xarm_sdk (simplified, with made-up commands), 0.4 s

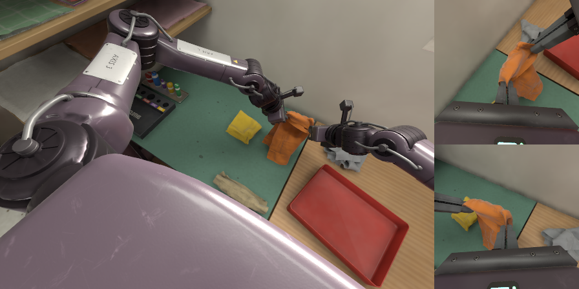R 625 -39 215, 54 39 -74, 59 -81 1, 3. L 624 76 214, 53 -37 -76, -79 -55 -27, 2. Base. Head 35 59. Camera 113 39 747, 41 29 -86, 57 -82 0
right.set_servo_cartesian([625.2, -38.9, 214.5, 179.4, -42.2, 36.7])
right.set_gripper_position(21)
left.set_servo_cartesian([624.1, 75.8, 214.0, -160.2, -35.7, -67.0])
left.set_gripper_position(18)
base.move(0.0, 0.0, 0.0)
head.move(34.8, 59.4)

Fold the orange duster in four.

right.set_servo_cartesian([601.1, -38.7, 233.2, 179.6, -40.3, 39.4])
right.set_gripper_position(27)
left.set_servo_cartesian([600.5, 75.2, 233.1, -154.6, -29.2, -80.0])
left.set_gripper_position(25)
base.move(0.1, 0.0, 0.0)
